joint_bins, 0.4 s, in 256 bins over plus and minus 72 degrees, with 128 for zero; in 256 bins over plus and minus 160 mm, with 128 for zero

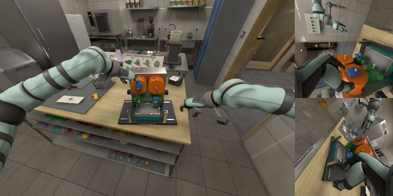R joints 87 83 -73 123 98 -51 17, 482 -178 200, 21 -6 -98, 52 85 6, 29, tips 12 11 105, 13 68 106, 5 37 62. L joints 83 58 -48 99 102 -67 -25, 592 99 295, 64 1 -77, -1 100 0, 29, tips 12 -11 104, 13 -68 105, 5 -37 62. Torso joints 232. Base. Camera 157 2 548, 78 3 -63, 3 -100 -1

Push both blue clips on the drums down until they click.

128 128 128 128 128 128 128 90 128 128 128 128 128 128 128 128 128 128 122 128 116 129 129 119 89 128 128 128 128 128 128 128 128 128 128 128 128 128
